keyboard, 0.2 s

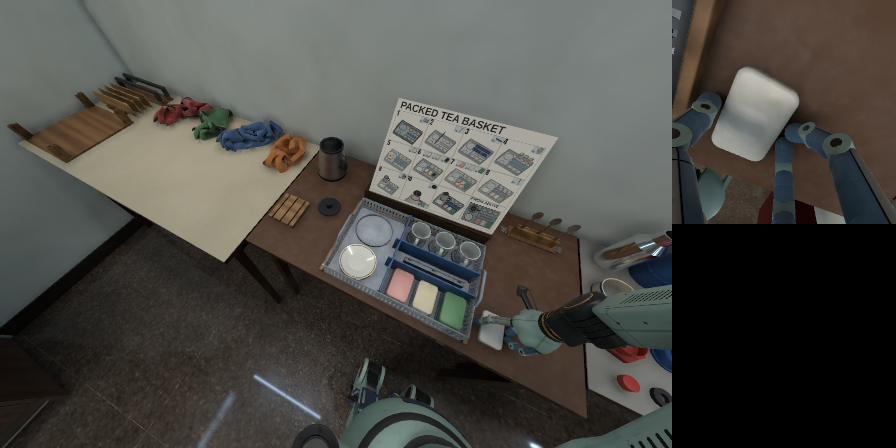R 469 681 70, 0 100 0, 88 0 -48, 47, tips 0 -75 147, 8 5 147, -8 5 147. Base. Head 28 58. Camera 698, 0 85 53, 100 0 0

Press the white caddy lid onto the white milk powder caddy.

> x3 thumb 0 7 1
